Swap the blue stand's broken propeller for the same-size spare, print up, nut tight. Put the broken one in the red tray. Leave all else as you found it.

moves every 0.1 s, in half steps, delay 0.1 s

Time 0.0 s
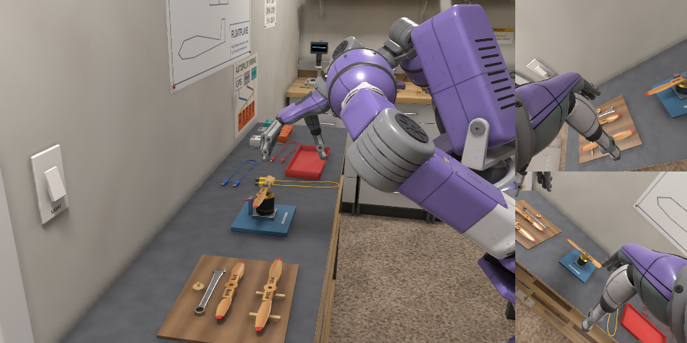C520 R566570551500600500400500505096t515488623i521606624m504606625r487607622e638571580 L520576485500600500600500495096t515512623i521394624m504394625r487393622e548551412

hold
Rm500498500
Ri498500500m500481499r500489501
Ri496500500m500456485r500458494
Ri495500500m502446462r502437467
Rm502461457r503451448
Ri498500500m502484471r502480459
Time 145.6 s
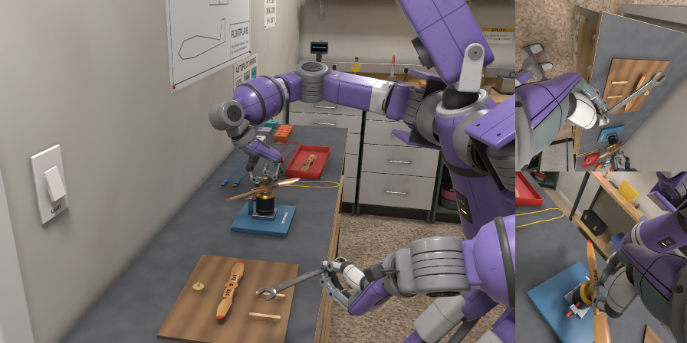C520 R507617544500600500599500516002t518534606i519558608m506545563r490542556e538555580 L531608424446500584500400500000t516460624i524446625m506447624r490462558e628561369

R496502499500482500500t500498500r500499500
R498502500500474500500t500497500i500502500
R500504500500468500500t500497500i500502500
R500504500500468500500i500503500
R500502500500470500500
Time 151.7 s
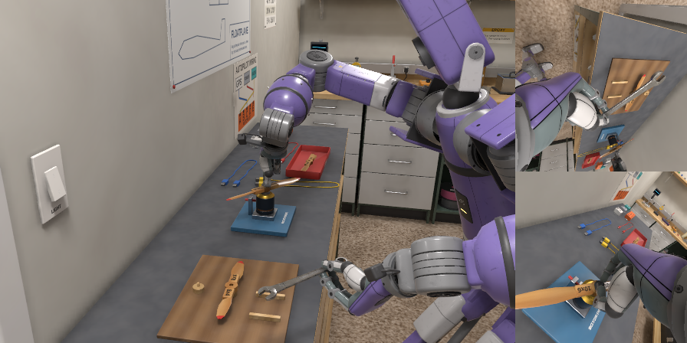C520 R507618545499600501496499600003t517534606i518558608m506545563r490543556e540547582 L531607424446500584500400500000t516460624i524446625m506447624r490462558e628560369

R498502502500426498500t500497500i500502500e526492537
R498502502502410498500t500497501i500502500
R500500502502398500500t500497501i500503500
R500500502500390500500t500498500
R500500502500386500500i500502500m500500501r500499501
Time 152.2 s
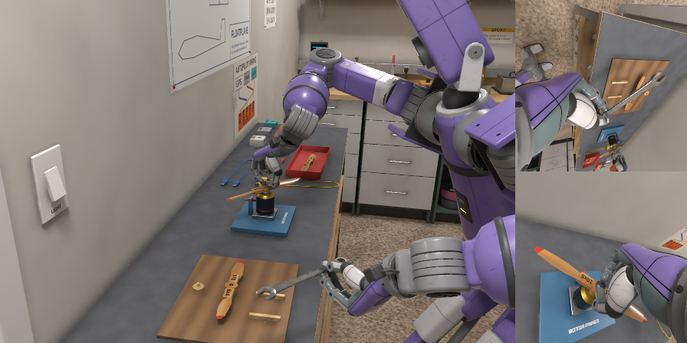C520 R506619545500600501427499569008t517530606i518562608m506545563r490543556e548547593 L531608424446500584500400500000t516460624i524446625m506447624r490462558e628560369

R498500502500386500500t500501500m500499505r500498505
R498500500500388500500m500498507r500499505
R498500500500394500500m500498508r500499505
R498500502500404498500m500500506r500499505
R497500503498412498500
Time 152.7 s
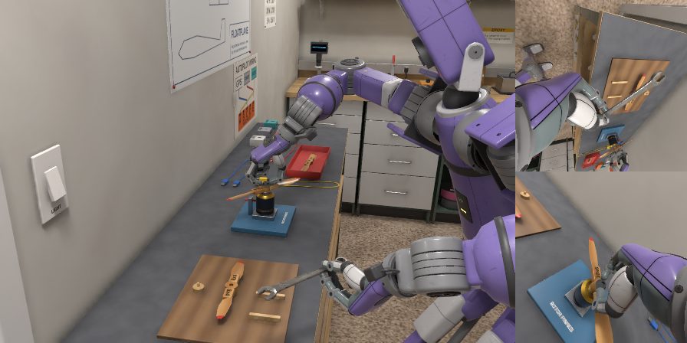C520 R506619545500600502403501476007t517531606i518563608m506543571r490541562e570556612 L531608424446500584500400500000t516460624i524446625m506447624r490462558e628560369

R496498501498416500500i499500500m500501502r500499503
R496498499498420500500
R498498498498422498500m500500501e482506494
R498500498500418498500e471514488 Le500502498
R498500498500406500500e456522477
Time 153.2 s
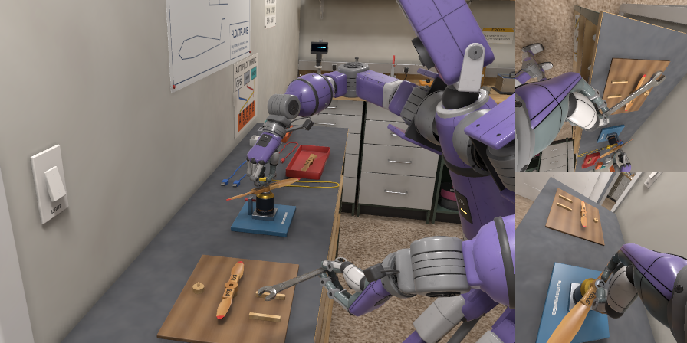C520 R506619545500600501446501416008t517531606i518563608m506544574r490540566e573559614 L531608424446500584500400500000t516460624i524446625m506447624r490462558e628560369

R498500498498398500500
R499502496500392498500
R501500496500388500500
R501500496500384500500e418498432
R502500498502384500500
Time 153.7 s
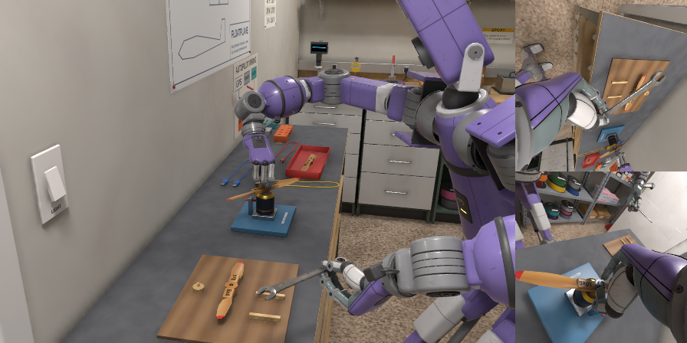C520 R506619545499600500538500408008t517531606i518564608m506544574r490540566e557562604 L531608424446500584500400500000t516460624i524446625m506447624r490462558e628561369

R502500498504386499500e430488421
R502500500504386499500
R500500500504388499500e455486432
R502502502504386501500
R502498502502396502500e473476453
